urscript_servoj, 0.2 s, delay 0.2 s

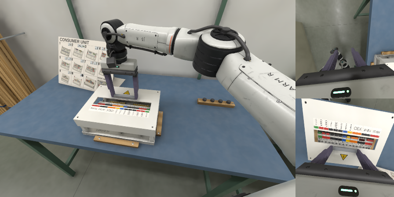R joints 100 5 -97 52 -78 91 -107, 579 -50 125, 0 0 -100, 45 89 0, 100. L joints 106 77 -87 119 102 -104 -69, 360 353 163, 0 0 -100, 92 -38 0, 55. Torso joints 347. Base. Camera 150 -25 474, 71 -23 -67, -30 -95 0
servoj([1.7436, 0.0943, -1.6961, 0.8999, -1.3673, 1.5966, -1.8761]) # right
rq_move(57) # right
servoj([1.8427, 1.3425, -1.5268, 2.0767, 1.7778, -1.8095, -1.2035]) # left
rq_move(145) # left
set_torso([0.347])
set_base([0.000, 0.000, 0.0000])

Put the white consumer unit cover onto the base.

servoj([1.7317, 0.0948, -1.6980, 0.9003, -1.3697, 1.5886, -1.8789]) # right
rq_move(77) # right
servoj([1.8430, 1.3433, -1.5267, 2.0778, 1.7778, -1.8095, -1.2032]) # left
set_base([0.000, 0.000, -0.0001])
